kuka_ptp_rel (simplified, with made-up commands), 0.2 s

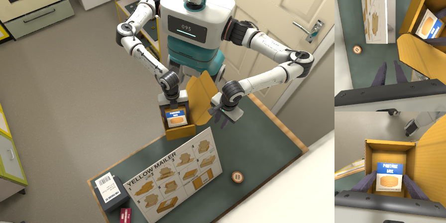R joints 101 -4 -100 70 103 -73 37, 478 122 955, 6 16 -98, -58 81 10, 98. L joints 120 61 -112 104 -75 91 20, 440 326 1013, 0 0 -100, -34 -94 0, 27. Torso joints 361. Base. Camera 949 360 1961, -42 -26 -87, -48 88 -3

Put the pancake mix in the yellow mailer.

R: GRIP(98.7)
SET_base({forward 0.0, left 0.0, turn_left -1.09})
